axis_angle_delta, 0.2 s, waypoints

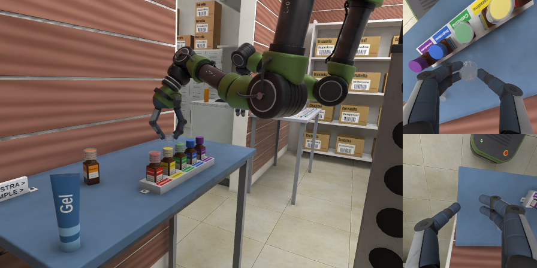R 477 -182 945, -3 6 -100, -42 90 7, 34, tips 0 -26 145, 12 25 147, -12 25 147. L 482 218 902, -1 -4 -100, 40 91 -5, 24, tips 0 20 144, 12 -20 146, -12 -21 146. Base. Camera -155 765 1091, 66 -72 -22, -73 -68 4

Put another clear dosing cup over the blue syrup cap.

right position: 0.0 0.0 0.0; gripper: 3.4; thumb: 0.0 0.0 0.0; index: 0.0 0.1 0.0; middle: 0.0 0.0 0.0
left position: -3.3 -3.1 2.2; rotation: -0.47 0.88 -0.07 0.4; gripper: 0.9; thumb: 0.0 -1.0 -0.4; index: 0.0 0.9 -0.3; middle: 0.0 1.0 -0.3
base: 0.0 0.0 0.0
